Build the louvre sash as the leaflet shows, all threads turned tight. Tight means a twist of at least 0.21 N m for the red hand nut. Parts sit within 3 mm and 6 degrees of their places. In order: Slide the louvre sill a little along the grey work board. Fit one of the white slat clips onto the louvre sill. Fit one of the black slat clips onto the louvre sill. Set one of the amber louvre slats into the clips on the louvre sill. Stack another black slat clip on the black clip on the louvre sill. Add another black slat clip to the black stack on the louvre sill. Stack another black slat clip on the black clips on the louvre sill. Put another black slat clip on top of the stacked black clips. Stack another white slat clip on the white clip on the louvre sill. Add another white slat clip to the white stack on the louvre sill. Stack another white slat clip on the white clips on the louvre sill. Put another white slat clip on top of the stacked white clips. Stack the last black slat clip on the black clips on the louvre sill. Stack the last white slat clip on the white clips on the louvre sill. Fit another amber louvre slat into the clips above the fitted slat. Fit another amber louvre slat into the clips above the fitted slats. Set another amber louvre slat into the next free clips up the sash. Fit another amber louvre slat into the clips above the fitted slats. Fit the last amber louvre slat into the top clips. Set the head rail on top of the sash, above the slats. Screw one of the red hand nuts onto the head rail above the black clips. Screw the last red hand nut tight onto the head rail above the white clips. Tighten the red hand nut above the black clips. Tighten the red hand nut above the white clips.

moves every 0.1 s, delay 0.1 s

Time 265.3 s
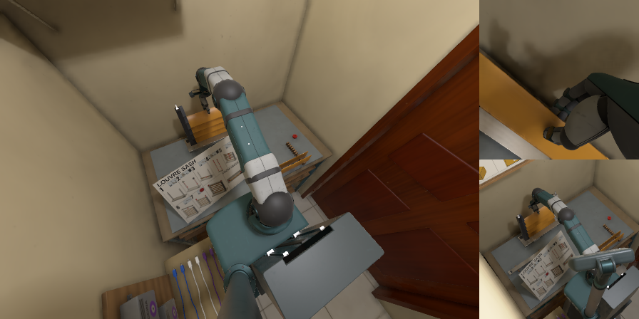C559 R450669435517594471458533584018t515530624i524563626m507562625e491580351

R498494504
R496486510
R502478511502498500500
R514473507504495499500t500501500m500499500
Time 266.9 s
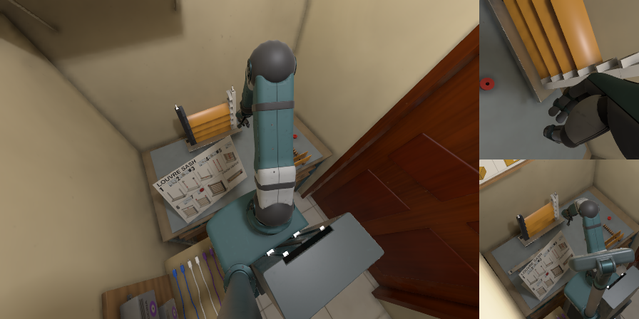C559 R511675409538592507440519578014t515532625i524561625m506562625e515548334

R557524466504500492500
R557524465504501492500
R557524465504501491500
R557524466503502491500
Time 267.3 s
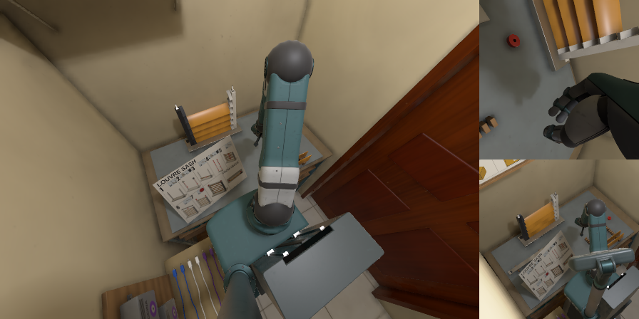C559 R534684395548587512442521579014t515532625i524561625m506562625e524549335

R557524466502503491500
R557524466502504490500
R556523465502505490500
R554522466501505490500
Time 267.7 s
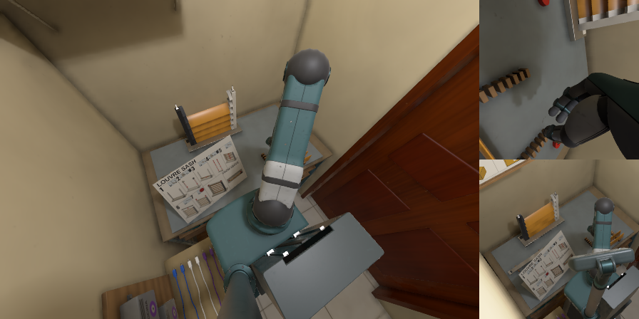C559 R556694381560579513449525582014t515532625i524561625m506562625e537555339

R546519472501505492500
R536515479500504494500
R523509487500503496500
hold
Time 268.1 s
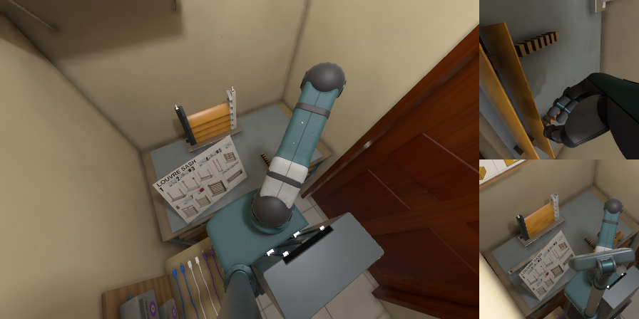C559 R573701371568573510457529585014t515532625i524561625m506562625e551563342

R503501498
hold
hold
hold
R498507503501498499500
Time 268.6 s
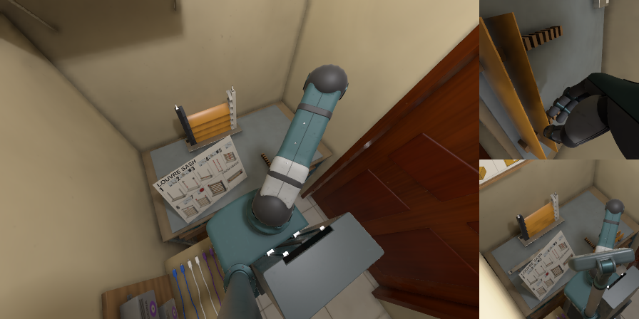C559 R575701370569572509458529586014t515532625i524561625m506562625e553564342

R496515506501497498500
R497519507501497498500
R498517505500498499500
R498516502
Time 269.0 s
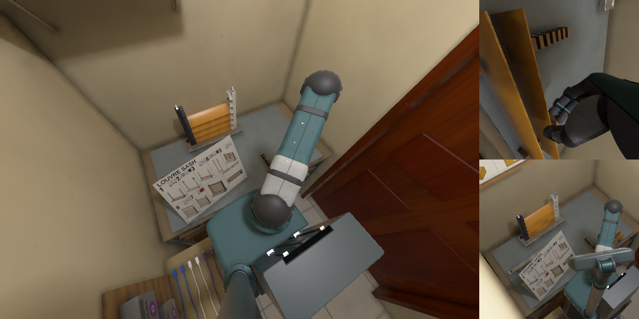C559 R574707372570570513455529585014t515532625i524561625m506562625e553570345

R499514501
R499509500
hold
hold
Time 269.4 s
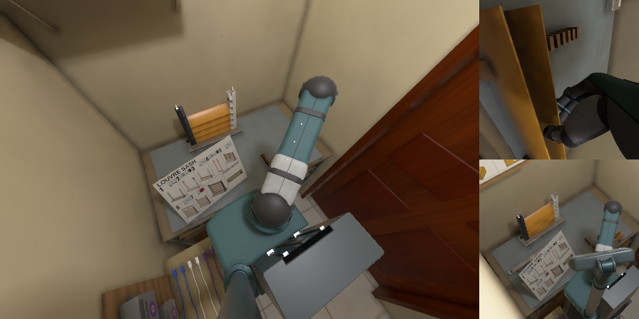C559 R574712373570570513455529584014t515532625i524561625m506562625e554575348

Rt500506500i500496501m500495500
hold
Rt500506500i500495500m500495500
R500500500t500506500i500493500m500495500
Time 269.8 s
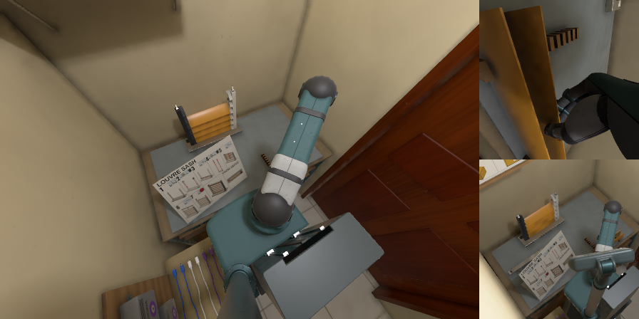C559 R573712373570570513455529584007t515537625i524558626m506558625e554575348

Rt500506500m500495500
Rt500500499i500499499m500495499
Rt500507498i499496498m500499499
Rt500508497i499496498
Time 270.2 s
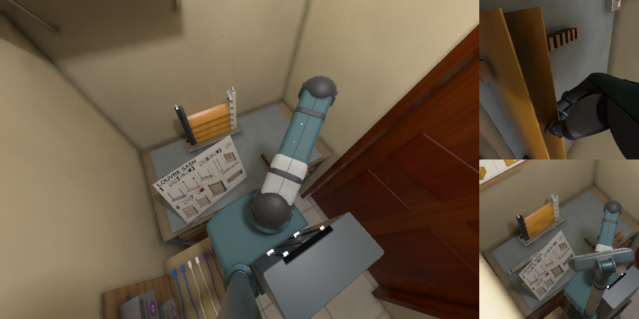C559 R573712373570570513455529584003t515537625i524556626m506553626e554575348

hold
R501500499
R502500497
hold
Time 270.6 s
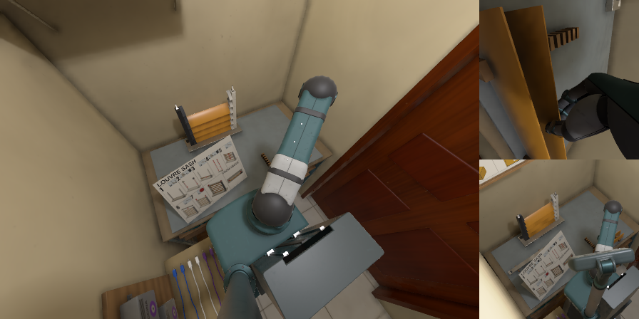C559 R574712372570570513455529584002t515539625i524557626m506555625e554575348

hold
R500500499500500500500
hold
R500498500
R500485500
R500470500
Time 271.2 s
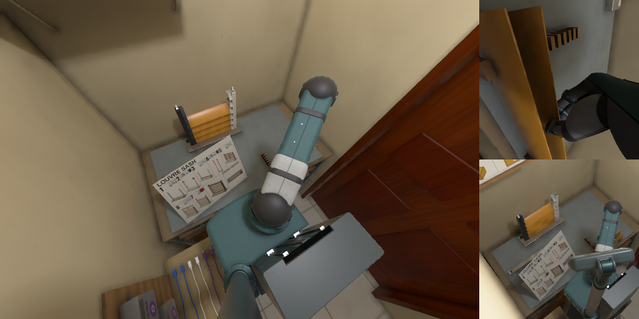C559 R574711372570570513455529585002t515539625i525557626m506555625e555575348

R498461502501502502500
R495460505502504505500
R489467513504510511500
R482474521505516518500
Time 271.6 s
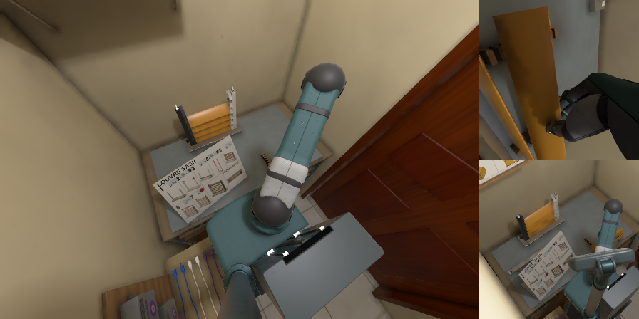C559 R573698373568572512457527586002t515539625i524556626m507556626e550561341

R476478528506521523500m500496498
R474479532507524526500
R476486535507526526500
R480493535506527526500
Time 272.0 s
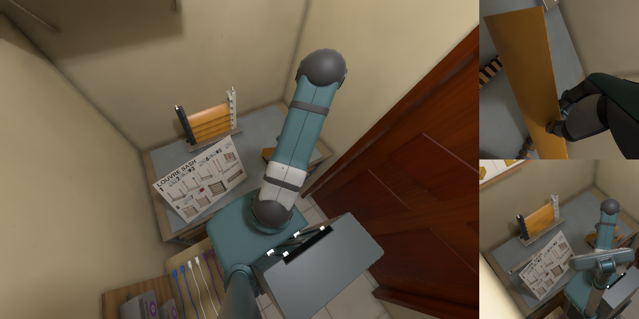C559 R563688383545589503477509597002t515539625i524556626m507556626e542552335

R486501534506526523500
R490506530505523519500
R492511520503515513500t501505499
R492514511502507507500
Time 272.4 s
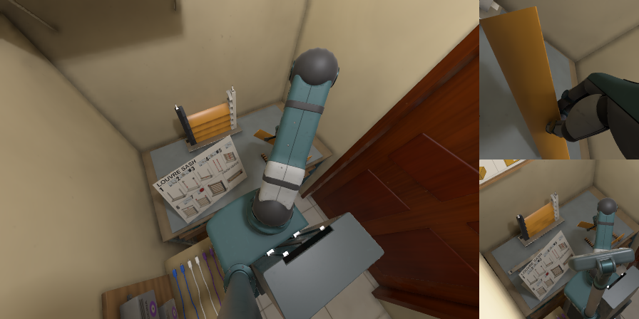C559 R555689397511599499514499599001t515539625i524556626m507556625e540555339

R485517505502501503500
R478520502501496501500
R476523501500494500500
R479526500500495500500
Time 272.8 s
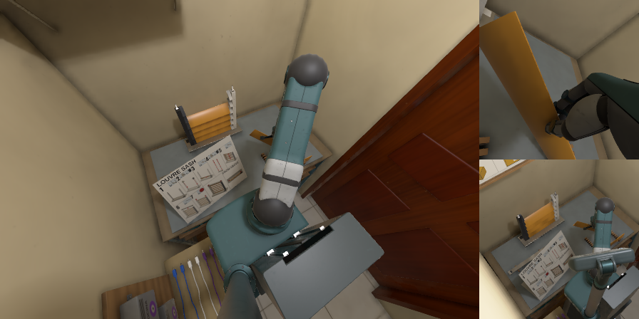C559 R550695399507600500516498599002t515539625i524555626m507555625e538560343

R487528500
R494529500
R498523500t501507498m499498499
R499517499
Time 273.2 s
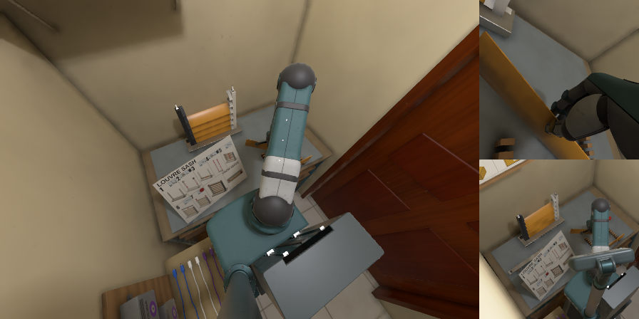C559 R544707400507600501511499599002t515538625i524555626m507555625e537569350

hold
R500503500
hold
hold
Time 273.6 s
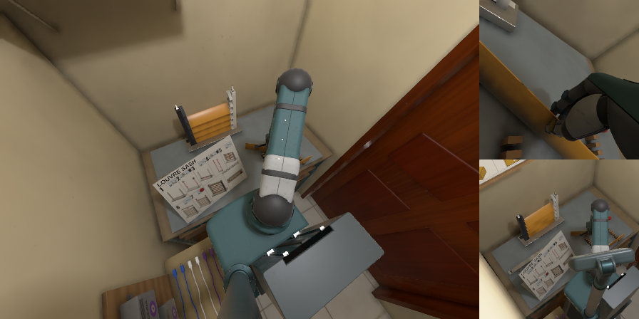C559 R544711400507600501511498599001t515539625i524555626m506555625e537573353

R495487501500498500500t501508497
R488473504500496499500t501509497i499496499m500497499
R477460509500493499500t501510497
R467455512500490498500t501509497i499495498
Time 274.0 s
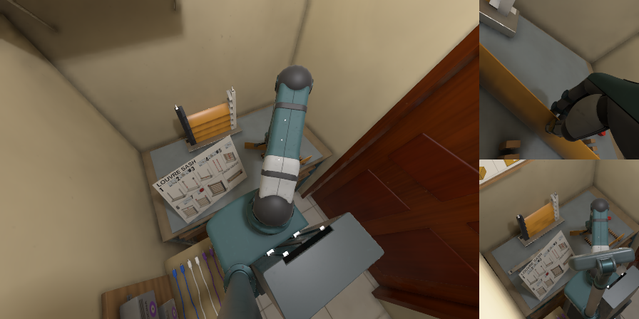C559 R542706400508600501509498600001t516539625i524555626m506555625e535568350

R460450515500488498500
R458449515500488498500m500496498
R457448516500488498500
R457449516500488498500
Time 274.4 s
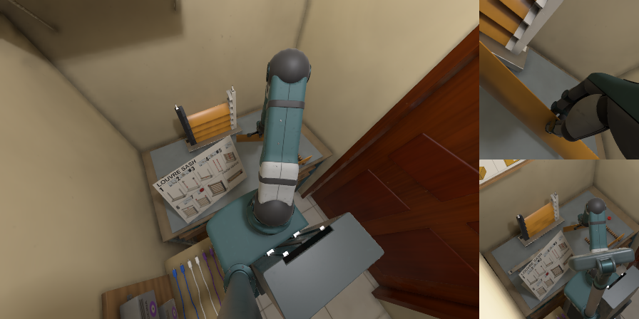C559 R528687406510599503493498600001t516539625i524555626m506555625e526554340

R456449516500488499500
R456449516500489499500
R456450516500489499500
R455450516500490499500
